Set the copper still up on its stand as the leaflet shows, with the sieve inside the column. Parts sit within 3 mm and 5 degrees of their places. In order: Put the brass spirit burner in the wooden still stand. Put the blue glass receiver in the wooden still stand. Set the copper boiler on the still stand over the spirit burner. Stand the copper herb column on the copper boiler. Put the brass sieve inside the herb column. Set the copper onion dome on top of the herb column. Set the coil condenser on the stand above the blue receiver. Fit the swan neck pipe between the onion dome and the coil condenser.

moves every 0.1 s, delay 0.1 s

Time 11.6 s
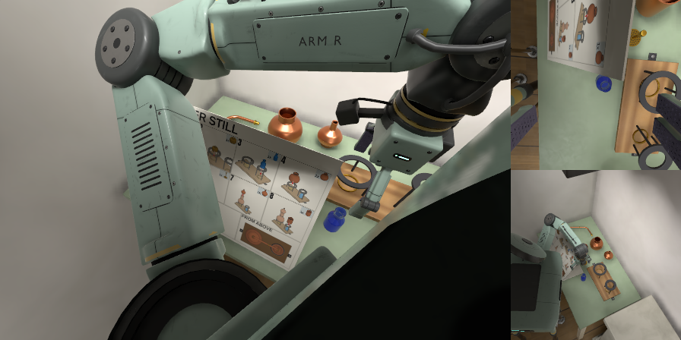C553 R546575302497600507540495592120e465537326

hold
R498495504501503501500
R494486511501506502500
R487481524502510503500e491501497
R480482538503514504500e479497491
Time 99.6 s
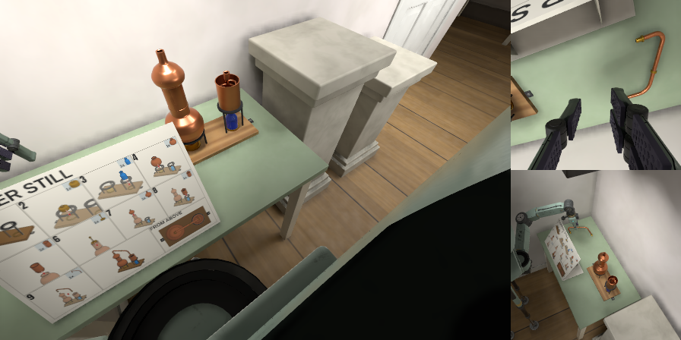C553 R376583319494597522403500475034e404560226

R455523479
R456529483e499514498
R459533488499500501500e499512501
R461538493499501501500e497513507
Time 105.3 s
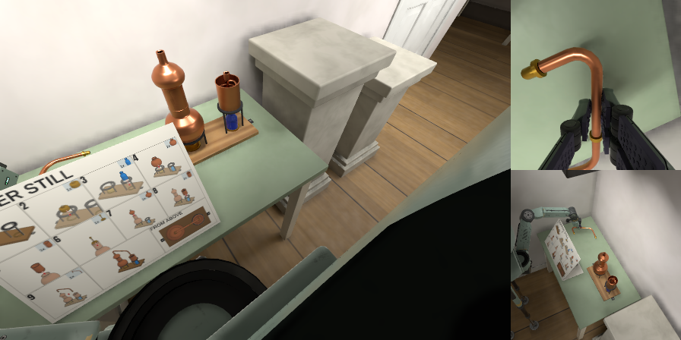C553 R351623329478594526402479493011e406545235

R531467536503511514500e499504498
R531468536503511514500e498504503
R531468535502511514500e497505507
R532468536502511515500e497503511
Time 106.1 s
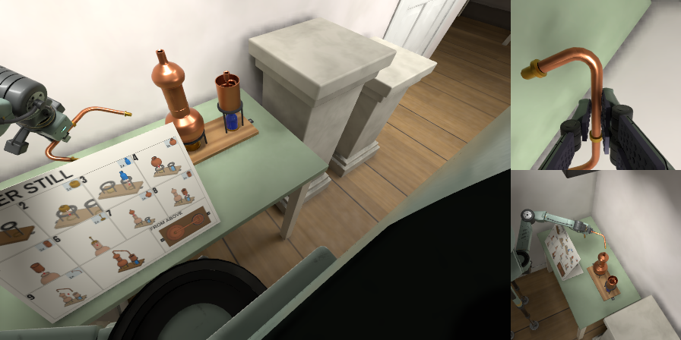C553 R378595358452576543422440518011e405546242

R537467527503511515500e499500516
R538467525503511515500e501496518
R540466524502511515500e500500520
R541467522502511515500e500501521
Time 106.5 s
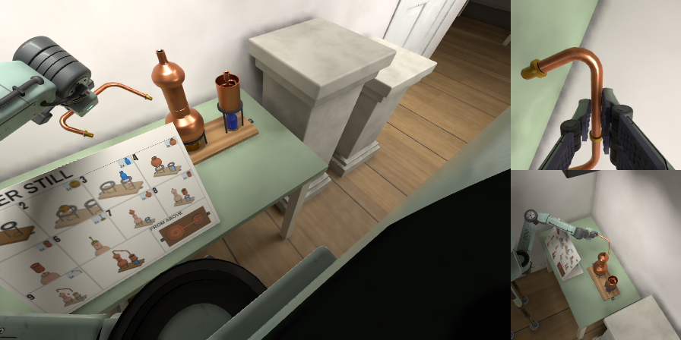C553 R394581369444563554440424526011e405545249

R542468521503511515500e499505521
R543467519503511515500e503497522
R543468517503510514500e503498522
R546466516503511515500e504497524
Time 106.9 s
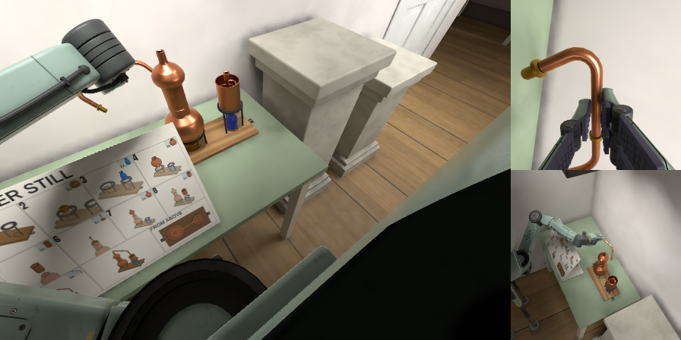C553 R412567377442548565463413531011e406544259

R544469514503511514500e506494522
R545468514502511515500e506498525
R545468514502511515500e507499527
R545470515503511515500e507502529
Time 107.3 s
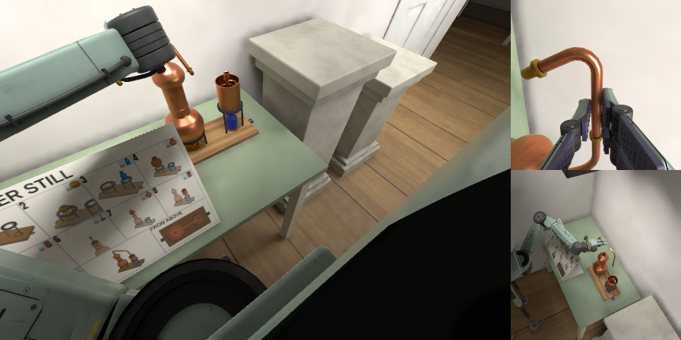C553 R431553383444534576487406532011e408543269

R545472515504511515500e508497525
R544476514503512515500e508500524
R540482512503512516500e506505521
R534490510503511515500
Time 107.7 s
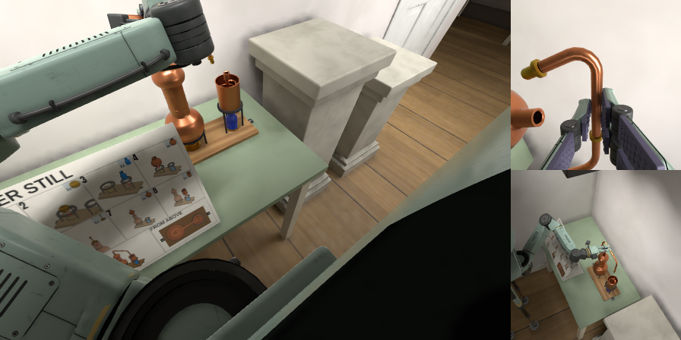C553 R450543389452519585513405529011e412544279

R524502508503509512500
R514509505502507509500
R506508502501504505500
hold
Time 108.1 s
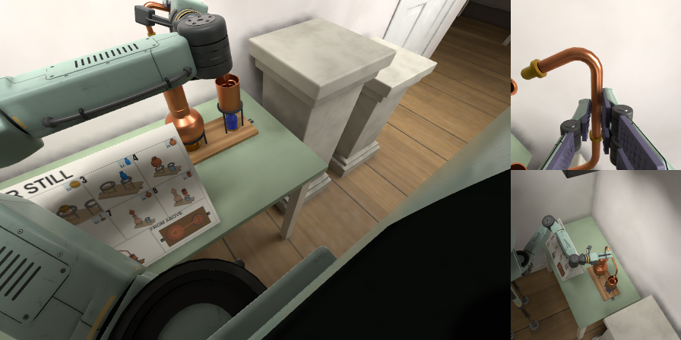C553 R459544392460509591532408523011e412545281

hold
hold
R501505499500501500500
R502510497
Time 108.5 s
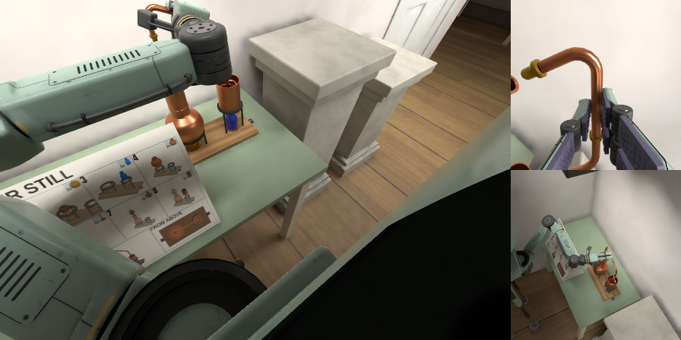C553 R459544392460508591532408522011e412545281

R502511498
R501510499
R500509500
R500508500
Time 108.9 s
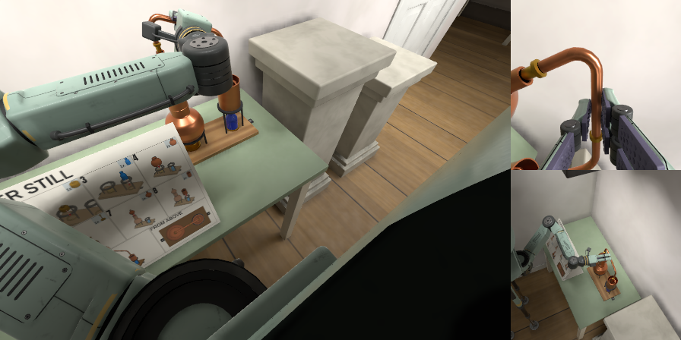C553 R460549391461508592533408522011e411547281

R500508500499500500500
R500507500
R500504500
hold
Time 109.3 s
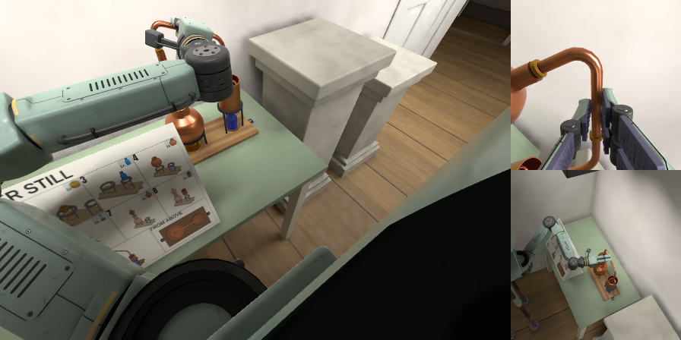C553 R460552391461509592533408523011e411548281

hold
R500500499500500500517
hold
hold
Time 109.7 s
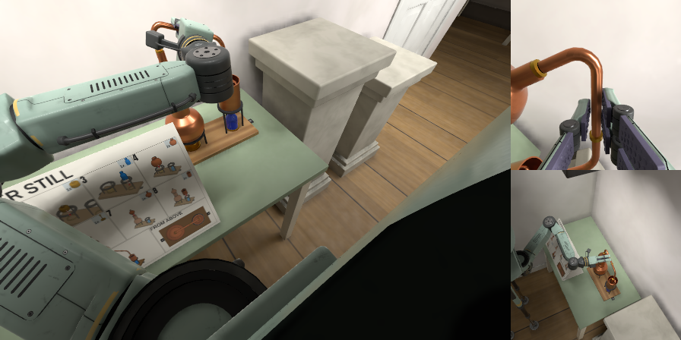C553 R460552391461508592533408522019e411548281

hold
hold
hold
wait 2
R503500493499500499500
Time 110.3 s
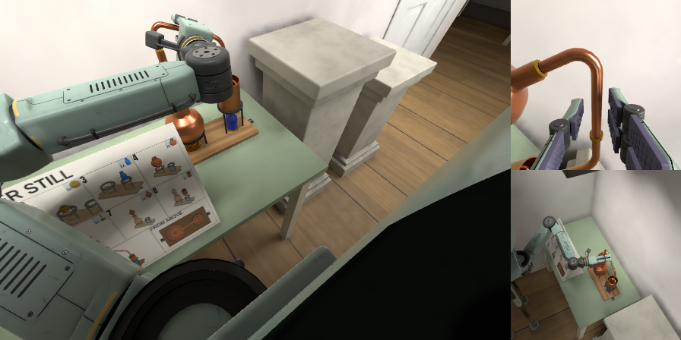C553 R460552391461509592533408523028e411548281

R508499484497500498540
R512497476496500498540e501490493
R516496473494500497540e502488494
R519495469492500495537e503488496
